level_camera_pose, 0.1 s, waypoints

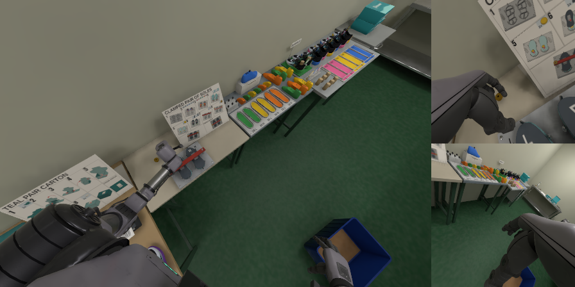R 388 698 -144, 0 100 0, 53 0 85, 96, tips 15 -12 123, 26 105 124, 5 106 125, -16 106 122, -40 102 103. L -296 851 363, 1 100 0, 62 0 -79, 30, tips 15 -15 124, 23 -76 126, 5 -43 74, -11 -40 66, -27 -38 59. Base. Head 32 64. Camera 949, 0 90 44, 100 0 0
R597674214500600500553500585096t500500500i500500500m500500500r500500500l500500500 L426713341501600500562500421030t500500500i500500500m500500500r500500500l500500500 B500500500 E500500

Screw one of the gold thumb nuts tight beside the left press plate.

L419716344501600501563500422028i500501500r500500499l500500499 E499500
